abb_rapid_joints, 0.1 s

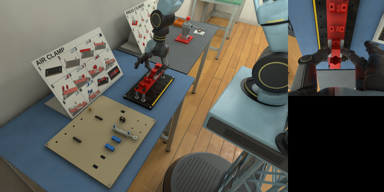R joints 0 27 -4 130 7 20 -18, 555 -26 966, 5 1 -100, 99 14 5, 28, tips 0 -27 175, 30 94 176, 0 24 178, -30 94 176. Torso joints 585. Camera 109 683 1547, 42 -60 -68, -79 -61 5
MoveAbsJ [-0.1,26.9,-3.9,130.5,7.2,19.9,-18.2], vmax, fine, tool0;
g_MoveTo 27.9;
Set_thumb [0.0,-27.0,175.5];
Set_index [30.3,94.3,176.2];
Set_middle [0.0,24.2,177.7];
Set_ring [-30.3,94.5,176.3];
Set_torso [585.4];

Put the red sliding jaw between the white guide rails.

g_MoveTo 31.0;
Set_thumb [0.0,-28.7,175.4];
Set_index [30.3,105.3,170.2];
Set_middle [0.0,26.5,177.8];
Set_ring [-30.3,105.5,170.3];
